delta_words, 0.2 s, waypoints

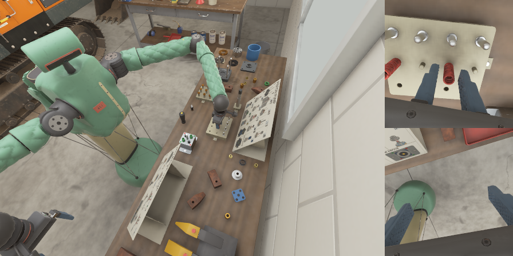R -500 625 19, 0 100 0, -42 0 -91, 110. L 96 916 630, 0 100 0, -49 0 -87, 30. Base. Camera 984, -7 83 56, 100 8 0

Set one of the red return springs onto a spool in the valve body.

R right 0 tipaway 0 L up 1 tipaway 0 close 20 B500500500
